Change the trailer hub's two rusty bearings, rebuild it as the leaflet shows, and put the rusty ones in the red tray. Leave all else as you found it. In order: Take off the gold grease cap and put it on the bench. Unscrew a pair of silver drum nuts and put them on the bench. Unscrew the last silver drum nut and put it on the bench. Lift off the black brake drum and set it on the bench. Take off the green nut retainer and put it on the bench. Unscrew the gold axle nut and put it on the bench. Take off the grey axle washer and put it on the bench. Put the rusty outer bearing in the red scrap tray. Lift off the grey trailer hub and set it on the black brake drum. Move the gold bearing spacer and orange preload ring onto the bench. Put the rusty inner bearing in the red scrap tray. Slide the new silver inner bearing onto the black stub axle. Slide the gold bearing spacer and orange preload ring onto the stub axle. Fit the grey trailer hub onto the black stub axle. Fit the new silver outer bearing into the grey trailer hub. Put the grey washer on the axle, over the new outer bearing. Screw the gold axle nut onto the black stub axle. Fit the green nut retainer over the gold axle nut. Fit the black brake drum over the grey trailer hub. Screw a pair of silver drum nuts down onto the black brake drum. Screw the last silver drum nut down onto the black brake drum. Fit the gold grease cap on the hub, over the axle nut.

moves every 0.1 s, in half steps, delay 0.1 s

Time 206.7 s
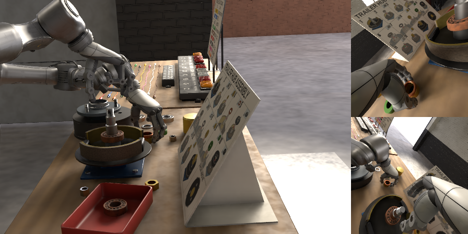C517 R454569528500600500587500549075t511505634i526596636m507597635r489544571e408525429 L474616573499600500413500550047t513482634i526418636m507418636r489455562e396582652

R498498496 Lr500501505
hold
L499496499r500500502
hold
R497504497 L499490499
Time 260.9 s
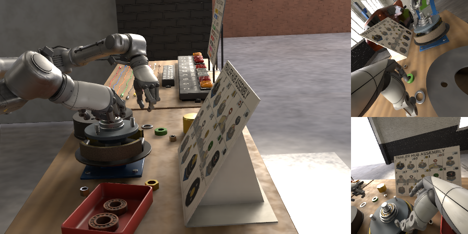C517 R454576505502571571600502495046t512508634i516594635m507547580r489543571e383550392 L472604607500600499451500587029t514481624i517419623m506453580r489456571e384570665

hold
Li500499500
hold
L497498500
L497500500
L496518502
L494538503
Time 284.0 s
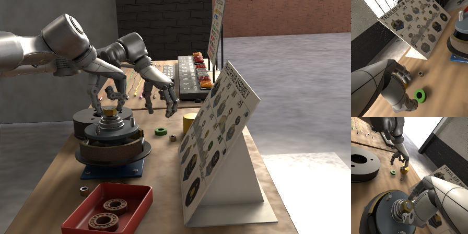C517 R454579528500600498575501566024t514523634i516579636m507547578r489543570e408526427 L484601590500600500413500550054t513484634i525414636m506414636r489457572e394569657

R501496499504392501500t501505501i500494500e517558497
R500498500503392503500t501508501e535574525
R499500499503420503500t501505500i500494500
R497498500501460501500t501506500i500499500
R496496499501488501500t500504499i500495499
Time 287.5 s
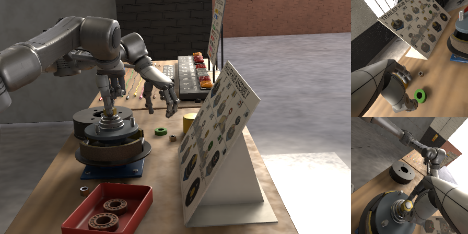C517 R454579528500600501502499600015t515529634i517573635m507547579r489543570e411539427 L484601590500600500413500550054t513484634i525414636m506414636r489457572e394569657

R499498499499510501500t501514497i501487497m500500496r500500497
R499498499497548500500t501513497m500500497r500500497
R497498497499588499500t501513497m500500497r500500497
R497498497501608499500t501513497m500500497r500500497
R497500497501612499500t501513497m500500497r500501497
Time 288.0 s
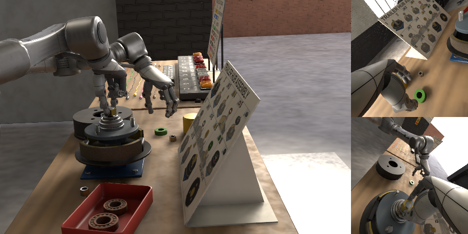C517 R454579527500600499542501591013t515530634i516572635m507547573r489543566e409534425 L484601590500600500413500550054t513484634i525414636m506414636r489457572e394569657

R499500499501612499500t501513497m500500497r500501497
R497500500500616497500t501512497m500500497r500501497
R497498500499618499500t501513497m500501497r500501498
R499498501499618499500t500513496r500501498e528464595
R500500500499618499500t500513496m500501499r500502499
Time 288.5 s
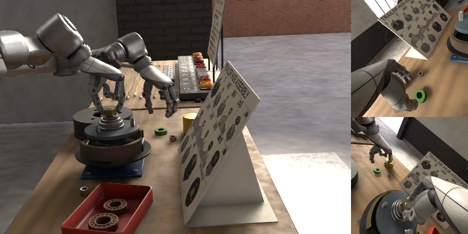C517 R454579527499600501599501513013t515530634i516571635m507548569r489545561e410526433 L484601590500600500413500550054t513484634i525414636m506414636r489457572e394569657

R499498499497614500500t501511497i502490497r500501499
R497498500497578500500t500505499i500497499r500500501
R497498500496534499500t500501500i500501500r500499501
R499498499497508500500t500500501i500501500
R499498499499498501500t500499500i500501500
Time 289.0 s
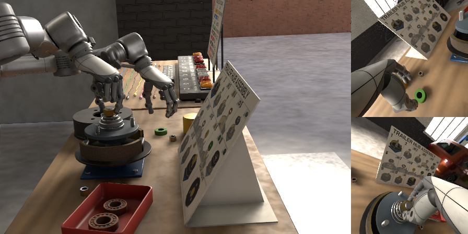C517 R454579527500600501586500449016t515528634i516572635m507548568r489545561e414520452 L484601590500600500413500550054t513484634i525414636m506414636r489457572e394569657

R499500499499460501500i500501500e495506468
R499500499500414500500t500498499i500503500
R497498494500388500500t499495499i500506500m500499503r500499502
R497498494501382499500t499495500m500499507r500499506e478540396
R497498497501380499500m500498508r500499506
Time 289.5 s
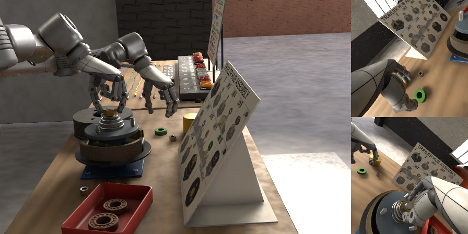C517 R454579528499600499600501505022t514524634i516577635m507547570r489545562e412523440 L484601590500600500413500550054t513484634i525414636m506414636r489457572e394569657

R497498497503380500500m499500507r500499506
R497498497503384500500m499500505r500499504
R500498497504388501500t500502500m500501504r500500504
R500496497504392501500t501505500i500497500r500500502
R501496499503392500500t501508500i500493500
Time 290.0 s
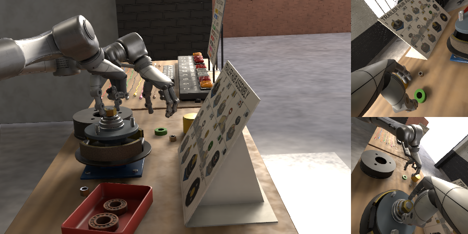C517 R454579527500600498556501583025t514522634i516579635m507547579r489543570e408531424 L484601590500600500413500550054t513484634i525414636m506414636r489457572e394569657

R499498499503414500500t501505500i500490500
R496498502501452501500t501504500i500496500
R497498500501484501500t501504500i500501500
R497498497500496503500t500502499i500497499
R497498497500520500500t500507498i501491498m500500498r500500498
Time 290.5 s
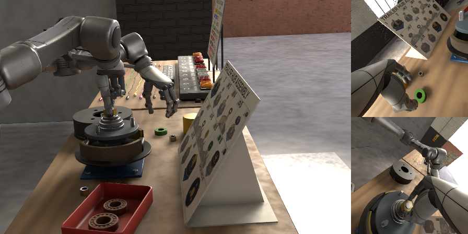C517 R454579528500600500501500600016t515529634i516574635m507547580r489543571e412538428 L484601590500600500413500550054t513484634i525414636m506414636r489457572e394569657

R499498499500562500500t500509498i501488498m500500496r500500497e480462481
R497498497500594500500t501510498r500500497
R497498497500606500500t501512497i502489497m500500497r500500497
R496498499501610499500t501513497i502487497m500500497r500500497
R497498500501614499500t501513496i502486496m500500497r500500497
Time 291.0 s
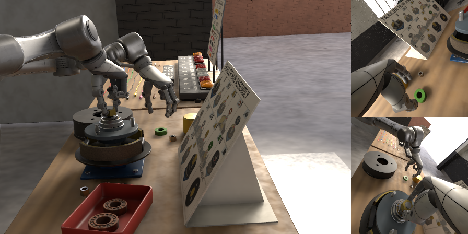C517 R454579527499600499561502579013t515530634i517571635m507547576r489543567e407529424 L484601590500600500413500550054t513484634i525414636m506414636r489457572e394569657

R496498502500616497500t501513496m500500497r500500497
R496498502500618497500t501513496m500500497r500501497
R496498502499620499500t501513497m500500497r500501497e527464600
R499498501499620499500t501513497m500500497r500501497
R499498501496608499500t500509498i501491498r500500499
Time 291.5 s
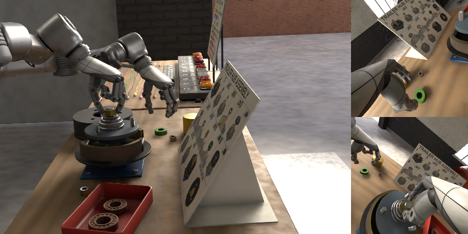C517 R454579527499600501599501488013t515529634i516571635m507547571r489544563e411521438 L484601590500600500413500550054t513484634i525414636m506414636r489457572e394569657

R496498502496570499500t500503499i500498499m500500501r500500501
Rt500501500i500501500m500500502
R499498499499508499500t500499500
R499498499500492500500i501500500e499496499
R499498499500450500500t500499500i500501500
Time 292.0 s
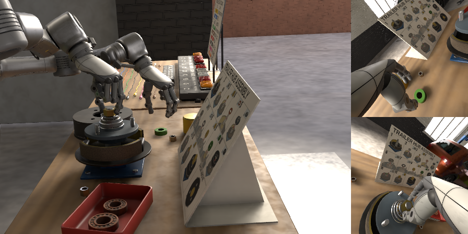C517 R454579527500600500586500449016t515527634i516573635m507547572r489544563e414518453 L484601590500600500413500550054t513484634i525414636m506414636r489457572e394569657

R499498499500408500500t499497500i500503500
R497498494500386500500t499495500i500506500m500500503r500499503
R497498494503380500500m499499506r500499505e478542396
R497498497503380500500m499500506r500499506
R499498499503382500500m499500505r500500505
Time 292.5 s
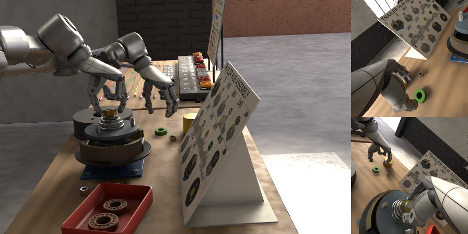C517 R454579528499600499595501530023t514523634i517579635m507547576r489543567e410523435 L484601590500600500413500550054t513484634i525414636m506414636r489457572e394569657

R500498497503386500500
R500496497504390501500t500502500m500500502r500500502
R500496497504392501500t501505500i500495500e516554498
R499496499504394501500t501509500i499492500
R497498500504422501500t501504500i500490500
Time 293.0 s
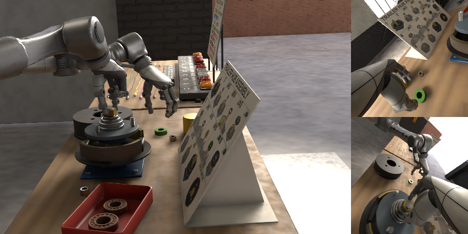C517 R454579527500600499528501596020t514526634i517577635m506547580r489543571e408532425 L484601590500600500413500550054t513484634i525414636m506414636r489457572e394569657

R496496502504460501500t501503500i500495500
Ri500498499
R497498497t501508498i501495498m500500499r500500499
R497498497499502501500t501513497i501489497m500500496r500500497
R499500499497532500500t501515496i501488497
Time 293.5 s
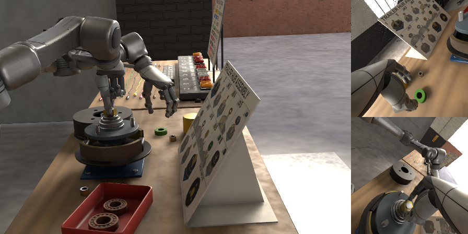C517 R454579528500600501501499600014t515529634i517572635m507547579r489543571e411538427 L484601590500600500413500550054t513484634i525414636m506414636r489457572e394569657

R499500499497576500500t501514497i501487497m500500497r500500497
R497498497500604500500t501514496m500500497r500500497
R497498497501610499500t501514496m500500497r500500497
R499500499501612499500t501514497m500500497r500500497
R497500500500616497500t501513497m500500497r500501497
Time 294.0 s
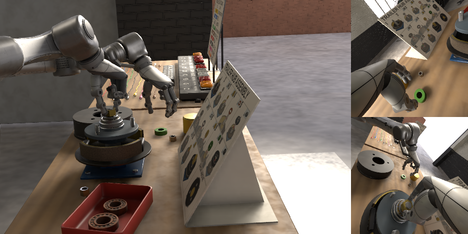C517 R454579527499600499568501574013t515530634i516572635m507547574r489543566e407530424 L484601590500600500413500550054t513484634i525414636m506414636r489457572e394569657

R497498500500618497500t501513497m500500497r500501497
R499500501499618499500t501514496m500500497r500501497
R499500501499618499500t501514496m500501497r500501498
R497500500497618500500t501513497i502488497r500501498e526468615
R497498500496594499500t500507499i501494499m500500499r500501500
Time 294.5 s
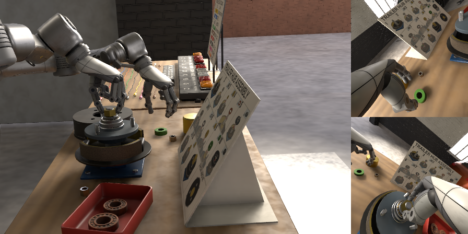C517 R454579527500600502598501479014t515529634i516571635m507548569r489545561e412523441 L484601590500600500413500550054t513484634i525414636m506414636r489457572e394569657

R497498500496550499500t500501500i500501500m500499502r500499501
R499498499497516500500t500499500
R499500499499504501500
R499500499499476501500i500501500
R497500500499430501500t500500499
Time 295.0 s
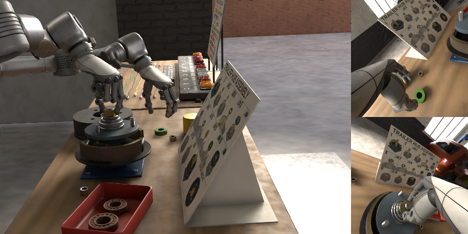C517 R454579528500600500586500449016t515527634i516573635m507547570r489544562e414519453 L484601590500600500413500550054t513484634i525414636m506414636r489457572e394569657

R496498496500396500500t499495500i500505500r500500501e483530401
R497498494501382499500i500505500m500500505r500500504
R497498494503380500500m500500507r500499506
R498498496501380501500i500502500m500500507r500499506e475540416
R499498499503382500500i500501500m500500505r500500505
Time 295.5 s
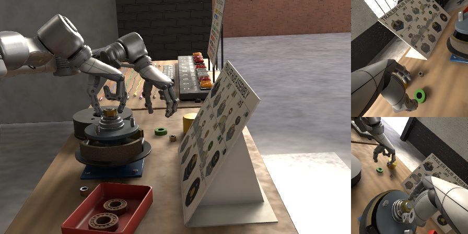C517 R454579528499600499592501538023t514523634i516578635m507547576r489543567e410526433 L484601590500600500413500550054t513484634i525414636m506414636r489457572e394569657

R499496499503386500500
R500496497504390501500t501504500i500497500r500500502
R500496497504392501500t501506500i500493500m500501501
R499498499504402501500i500490500
R497498500503436500500t501505500i500495500
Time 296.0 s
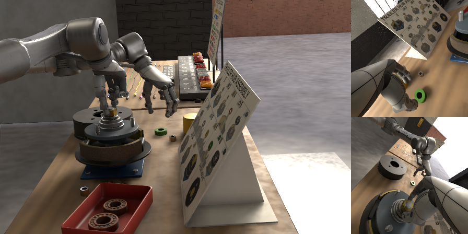C517 R454579527500600499521501598018t515527634i516575636m507547580r489543571e409533425 L484601590500600500413500550054t513484634i525414636m506414636r489457572e394569657

R497496500501472501500t501504500i500501500
Rt500501499i500497499
R497498497500508500500t500507498i501491498m500500499r500500499
R499500499500546500500t501511497i502486497m500500496r500500497e484472482
R499498499500584500500t501510498i502489498
